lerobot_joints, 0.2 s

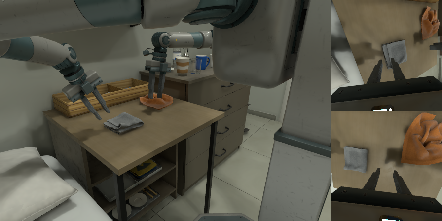R joints 72 31 -84 111 -104 82 -101, 534 -58 858, 0 18 -98, 0 -98 -18, 49. L joints 81 57 -102 110 97 -53 43, 542 224 846, 0 -44 -90, -6 -90 44, 32. Torso joints 715. Base. Camera -176 597 1160, 65 -67 -37, -72 -70 -1
{"right_j1.pos": 71.6, "right_j2.pos": 30.7, "right_j3.pos": -84.3, "right_j4.pos": 110.9, "right_j5.pos": -104.1, "right_j6.pos": 81.7, "right_j7.pos": -101.2, "right_grip.pos": 38, "left_j1.pos": 81.0, "left_j2.pos": 56.9, "left_j3.pos": -101.8, "left_j4.pos": 109.5, "left_j5.pos": 96.9, "left_j6.pos": -53.0, "left_j7.pos": 42.6, "left_grip.pos": 25, "t1.pos": 714.9, "forward.pos": 0.0, "left.pos": 0.0, "turn_left.pos": 0.0}

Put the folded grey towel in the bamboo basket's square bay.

{"right_j1.pos": 71.1, "right_j2.pos": 24.8, "right_j3.pos": -84.8, "right_j4.pos": 107.3, "right_j5.pos": -105.5, "right_j6.pos": 81.4, "right_j7.pos": -98.8, "right_grip.pos": 38, "left_j1.pos": 81.0, "left_j2.pos": 56.9, "left_j3.pos": -101.8, "left_j4.pos": 109.5, "left_j5.pos": 96.9, "left_j6.pos": -53.0, "left_j7.pos": 42.5, "left_grip.pos": 25, "t1.pos": 714.9, "forward.pos": 0.1, "left.pos": 0.1, "turn_left.pos": 0.0}
